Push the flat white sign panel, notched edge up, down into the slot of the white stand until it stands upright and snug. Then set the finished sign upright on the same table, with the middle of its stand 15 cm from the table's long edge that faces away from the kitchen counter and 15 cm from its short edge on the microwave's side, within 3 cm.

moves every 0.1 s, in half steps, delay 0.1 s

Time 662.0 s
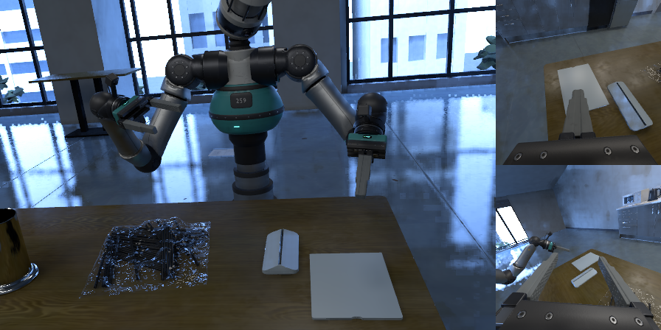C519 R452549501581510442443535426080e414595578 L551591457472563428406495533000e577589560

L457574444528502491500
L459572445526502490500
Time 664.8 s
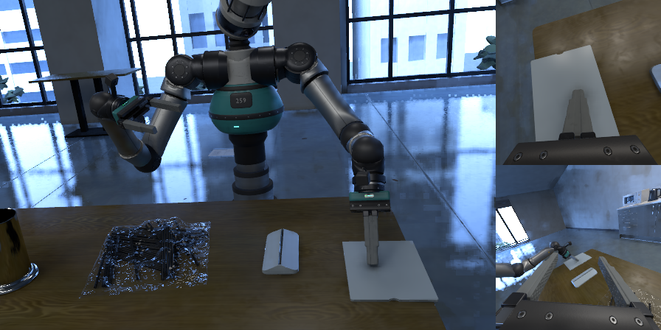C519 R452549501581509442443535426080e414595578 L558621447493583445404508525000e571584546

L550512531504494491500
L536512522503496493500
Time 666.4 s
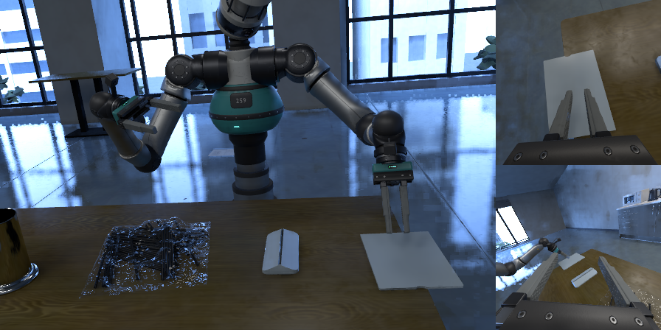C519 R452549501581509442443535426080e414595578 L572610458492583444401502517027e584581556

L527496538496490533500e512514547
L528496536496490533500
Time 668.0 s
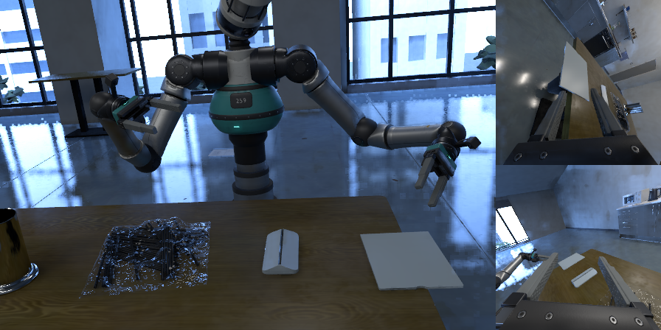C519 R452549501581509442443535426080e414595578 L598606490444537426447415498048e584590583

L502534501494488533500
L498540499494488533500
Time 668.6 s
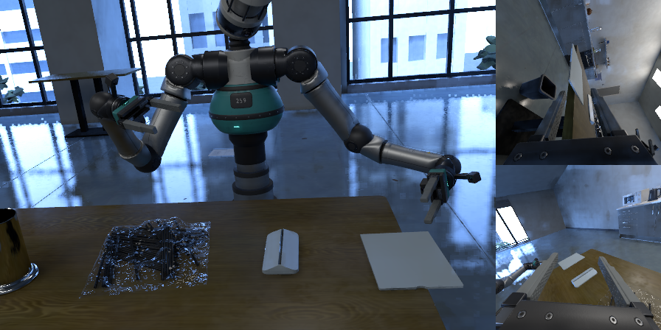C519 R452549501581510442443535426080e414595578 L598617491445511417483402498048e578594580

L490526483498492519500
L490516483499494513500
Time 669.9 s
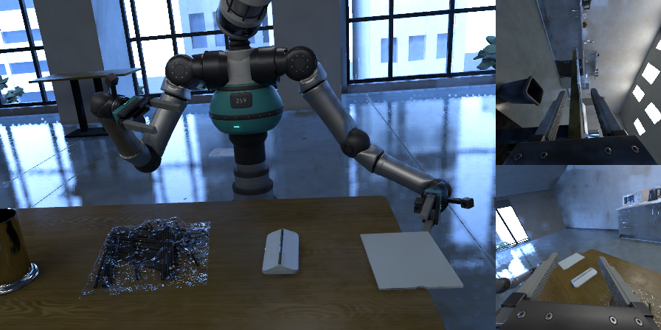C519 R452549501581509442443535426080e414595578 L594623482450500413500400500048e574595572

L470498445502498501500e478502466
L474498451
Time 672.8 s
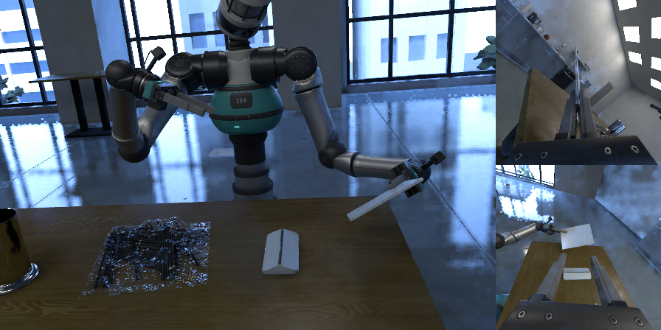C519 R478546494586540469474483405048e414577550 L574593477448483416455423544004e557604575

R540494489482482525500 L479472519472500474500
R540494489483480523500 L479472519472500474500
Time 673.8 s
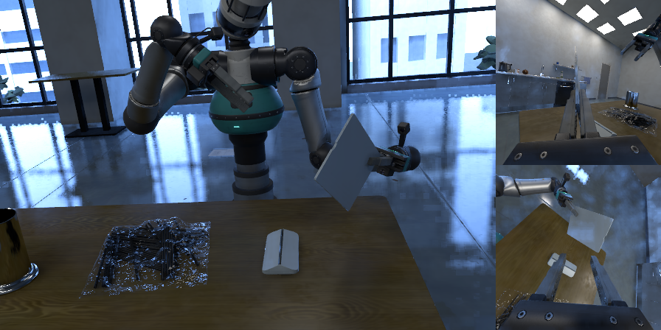C519 R500543488567572481526454415048e429551530 L562579488436473428430483569004e552605577

R537492486483480523500 L476474520471500476500
R539492487482480525500 L478474521472500474500
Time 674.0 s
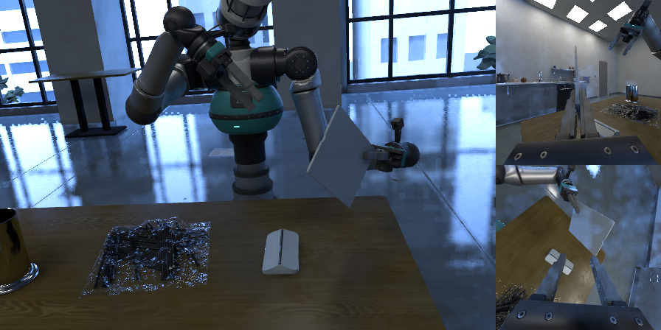C519 R504542486561577482537452420048e432545528 L559576490433472431429496570004e551605577

R537492486484482526500 L479474519474500475500
R533494489486484522500 L479474519474500475500
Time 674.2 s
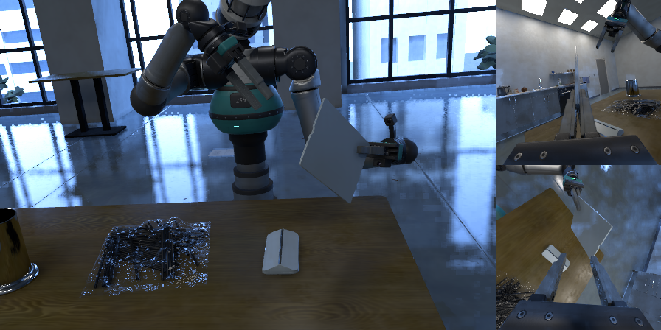C519 R509541484555581481548451427048e437539526 L557573492431471434429511570004e550605577

R529494489487486519500 L477474518474500475500
R521496492490490513500 L479476517477500479500
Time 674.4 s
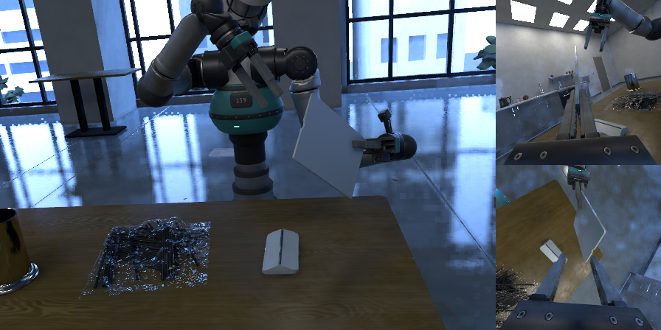C519 R512541483549585480557452433048e442534525 L554570494428472437431525568004e550605577

R513498495494494508500 L485480515479500482500
L488486512484500486500
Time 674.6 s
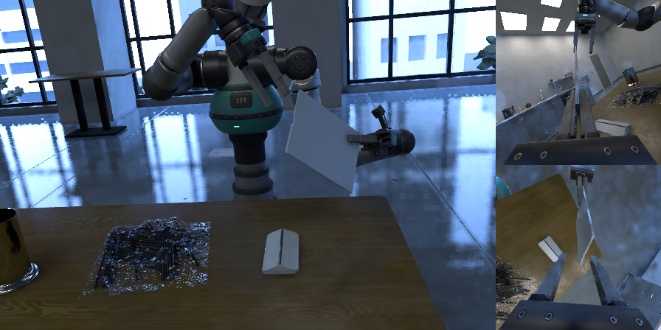C519 R515540482545587479562453437048e445531525 L552568496426473439433537565004e550605577

L492492508490500493500
L497496503495500498500
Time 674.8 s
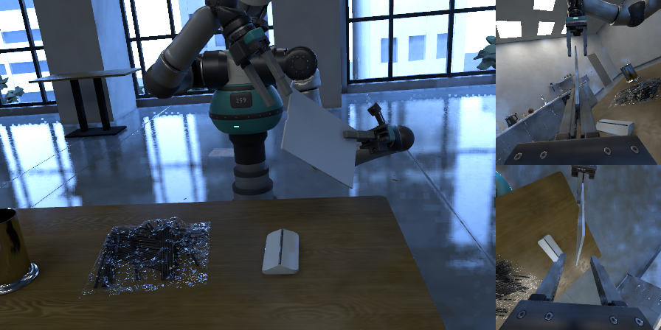C519 R516540482544587479564453438048e446530525 L551566498424474441436545562004e550605577

hold
L500498500
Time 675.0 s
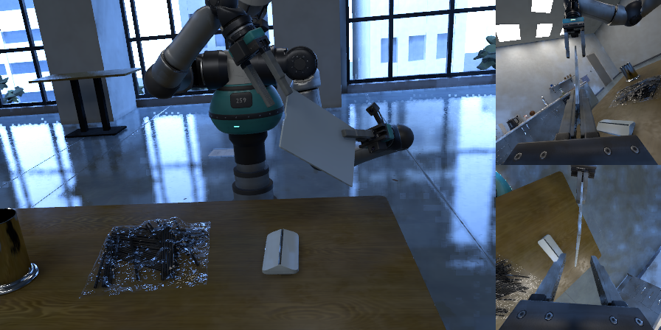C519 R516540482544587479563453438048e446530525 L550566498424474441436547561004e550605577

hold
hold
R503506499
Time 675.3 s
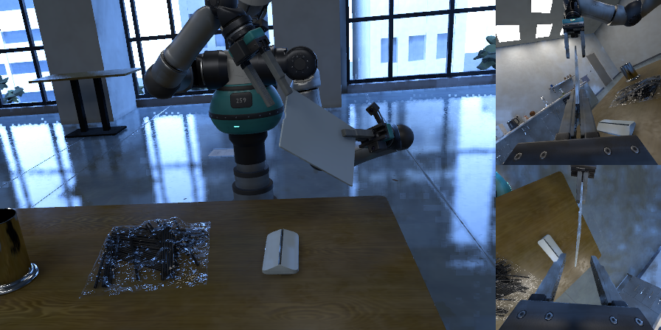C519 R516540482544587479563453438048e446530525 L550566498424474441437547561004e550605577

R507516499499498502500
R512528497
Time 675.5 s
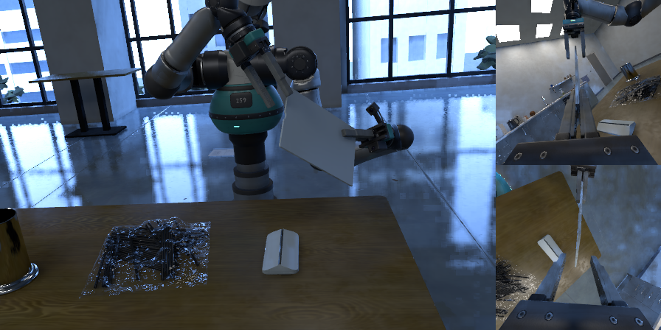C519 R516541482544587479563453438048e446530525 L550566498424474441437547561004e550605577

R516536494
R519544491
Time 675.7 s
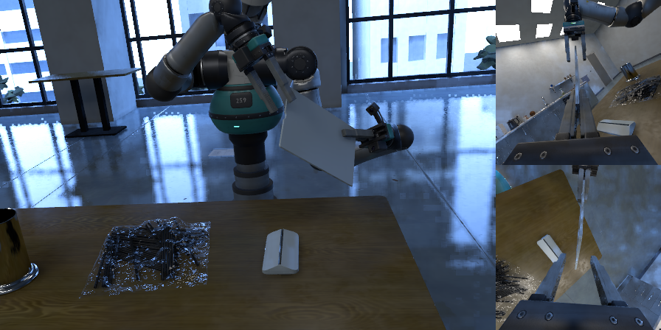C519 R518544481543588479564453439048e447532525 L550566498424474441437547561004e550605577

R522550490
R522546490
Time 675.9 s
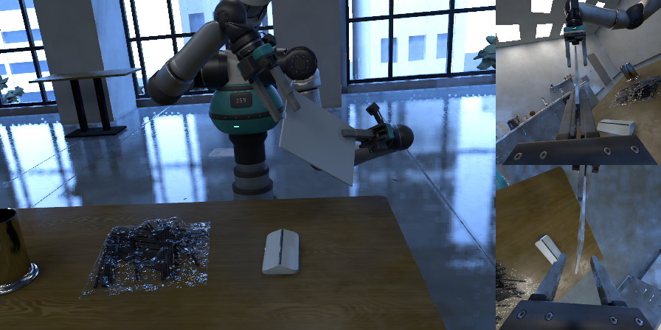C519 R520550480543588479564453439048e447534525 L550566498424474441437547561004e550605577

R519536491500500500460
R513524495500500500460
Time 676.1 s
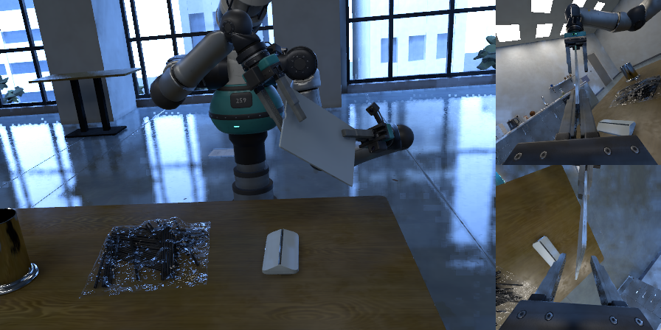C519 R522554479543588479564454439047e449537525 L550566498424474441437547561004e550605577

R506514496500500500460
R501506498500500500466
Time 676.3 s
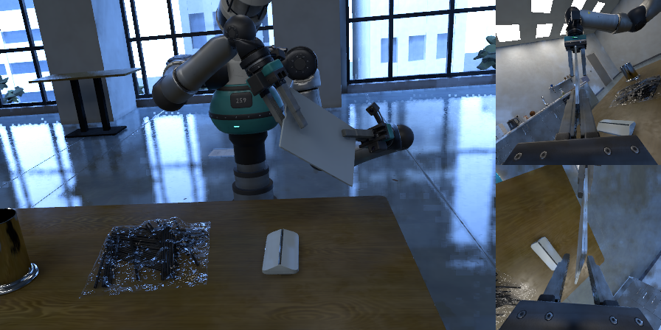C519 R524557478543588479564454439029e450538525 L550566498424474441437547561004e550605577

R500502500
hold
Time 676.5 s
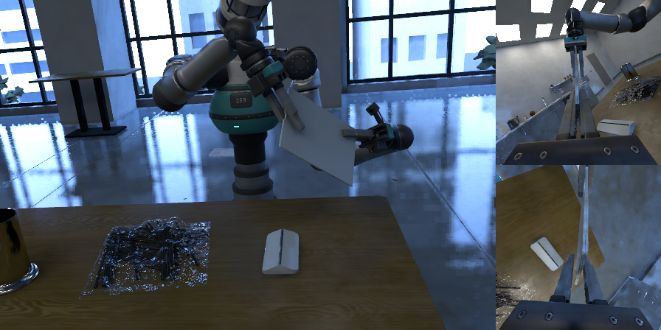C519 R524557478543588479564454439011e450538525 L550566498424474441437547561004e550605577

R500500500
hold
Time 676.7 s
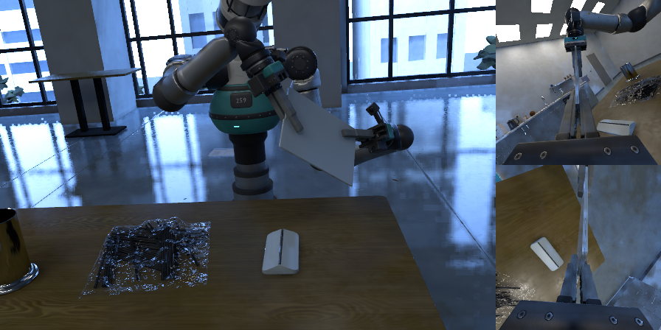C519 R524557478543588479564454439004e450538525 L550566498424474441437547561004e550605577

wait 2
L500500500500500500540
L502500501500500500540
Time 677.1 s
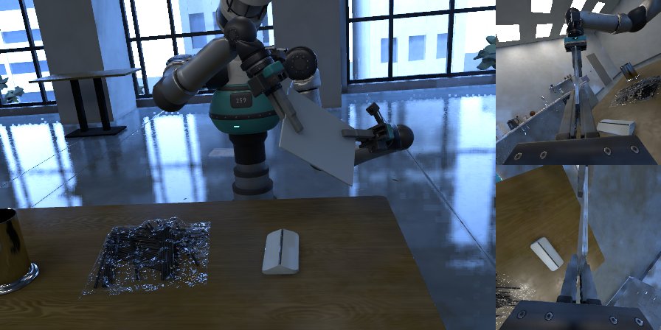C519 R524557478543588479564454439004e450538525 L550566498424474441437547561004e550605577

L502500501500500500538e495502496
hold
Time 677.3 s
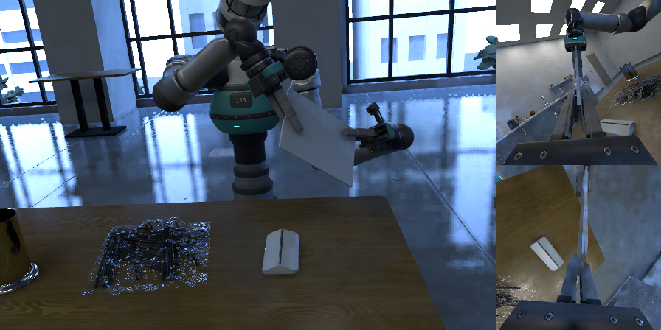C519 R524558478543588479564454439004e450538525 L550566498423474441437547561019e550605577

hold
L499502502
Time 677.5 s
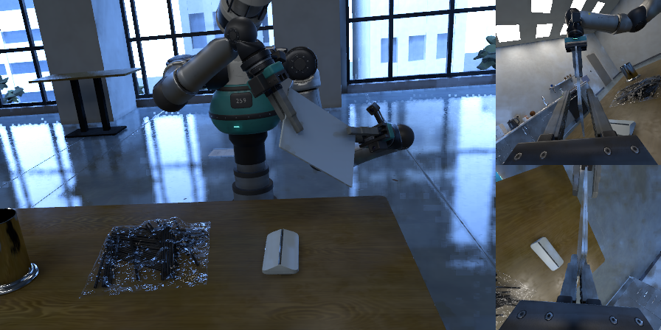C519 R524558478543588479564454439004e450539525 L550566498424474441437547561037e550605577

L506504507
L517506512
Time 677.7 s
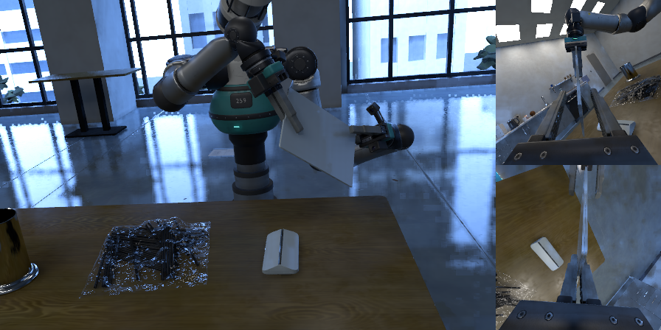C519 R524557478543588479564454439004e450538525 L550566498424474441437547561048e550605577

L530510522
R500500500498500499500 L541514531
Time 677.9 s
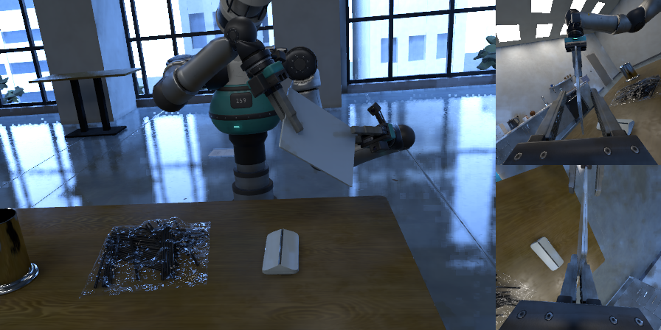C519 R524557478543588479564454439004e450538525 L552566499424474441437547561048e551605578

R496500498497498503500 L554518541
R492502494495496507500 L560520548e539492535
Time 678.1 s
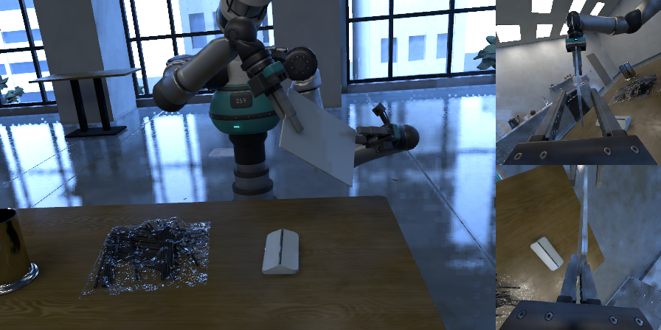C519 R524557478543588479564454439004e450539525 L555567502424474441437547561048e553605580

R485506489491492511500 L557518545e543490541
R479510484485490515500 L547516536e536490531
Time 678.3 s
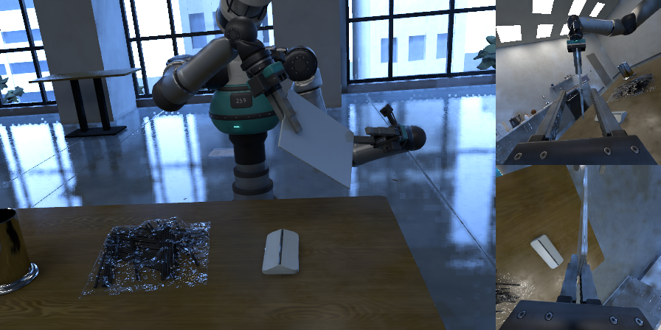C519 R523558478541588477567454441004e450538525 L563570508424474441437547561048e557604583

R474510480480488520500 L533512525e525492522
R470510478479484523500 L520506515e517494516
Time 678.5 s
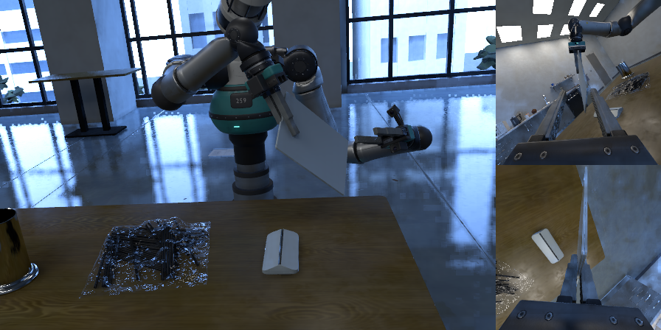C519 R520559476537589474571455447004e449538525 L569572512423474441437547561048e562603587

R470510478479484523500 L508502506e509496510
R471510476479484523500 L502500501
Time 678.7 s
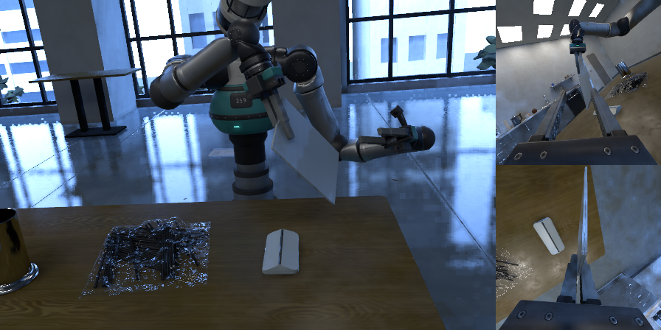C519 R517560473530590468579458455004e448537525 L571573514423474441437547561048e564603589

R471510476479484523500
R470510478479484523500
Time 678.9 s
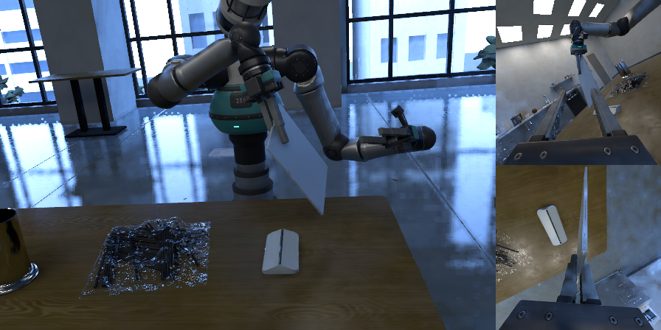C519 R514562471524589462585462463004e447536525 L571573514423474441437547561048e564602589

R470514478479484523500e487508501
R473518477479484523500
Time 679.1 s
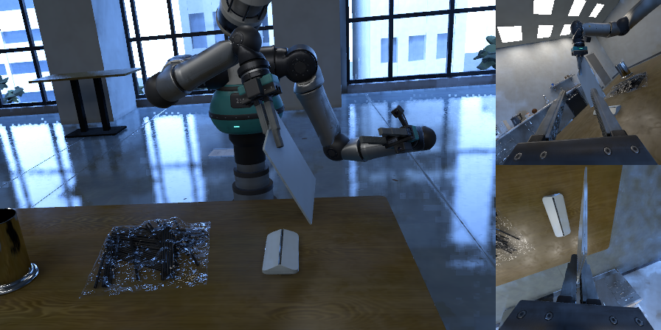C519 R511563468518588456590467472004e445536525 L571573514423474441437547561048e564602589

R475522478480486520500
R477522483484488517500
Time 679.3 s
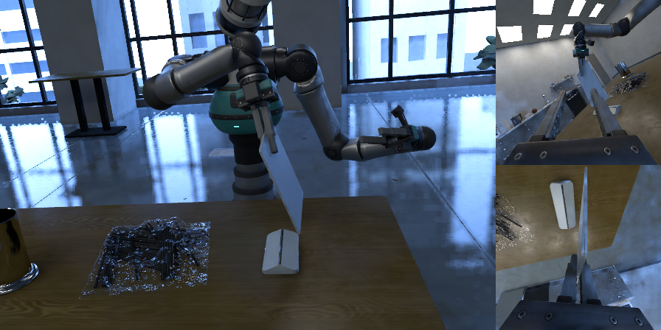C519 R508565466513585450594474480004e443537525 L571573514423474441437547561048e564602589

R483520488488490512500
R491516491492494508500
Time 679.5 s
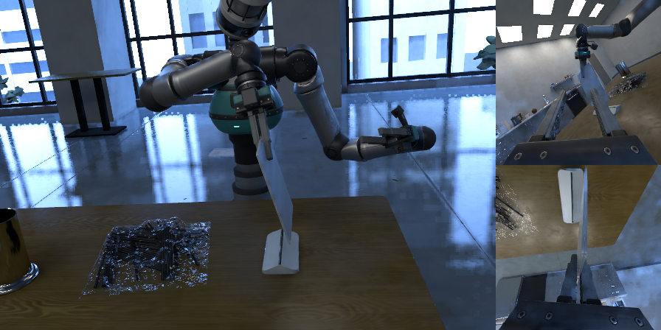C519 R505568464510583445597479486004e441538525 L571573514423474441437547561048e564602589

R497508497498498505500
R498502499499500502500
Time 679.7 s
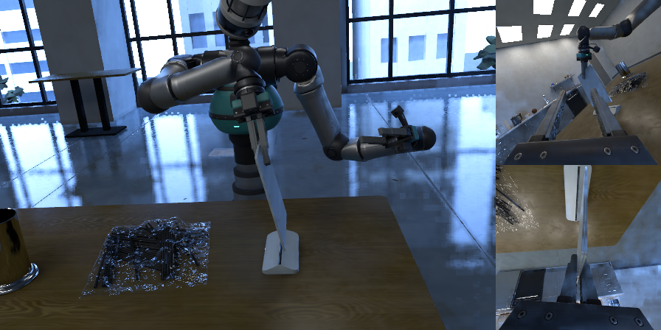C519 R504569462509581442598482490004e440539525 L571573514423474441437547561048e564602589

hold
hold
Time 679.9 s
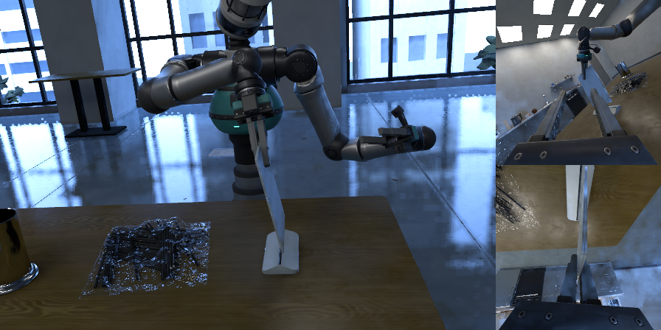C519 R504570462508581442598483490004e440539525 L571573514423474441437547561048e564602589

hold
R499502502
R497506501
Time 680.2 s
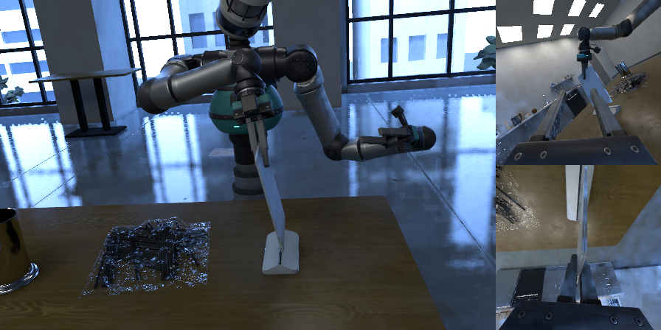C519 R504570462508581442598483490004e440539525 L571573514423474441437547561048e564602589

R497510501
R497510501
